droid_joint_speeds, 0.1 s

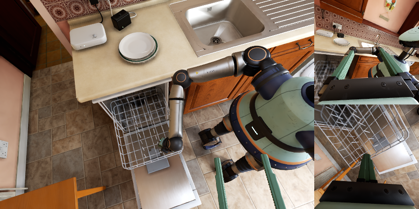R joints 76 20 -106 80 60 -77 28, 512 -148 222, 24 -27 -93, -63 69 -36, 0. L joints 78 28 -29 80 -39 87 -14, 393 65 775, -40 -92 -7, -84 33 43, 80. Torso joints 334. Camera 553 44 1148, -12 -43 -90, -93 38 -6

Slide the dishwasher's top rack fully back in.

[-0.42, -0.63, -0.02, -0.91, -0.22, 0.36, -0.07, 0.99, 0.00, 0.00, 0.00, 0.00, 0.00, 0.00, 0.00, 0.00, 0.000]
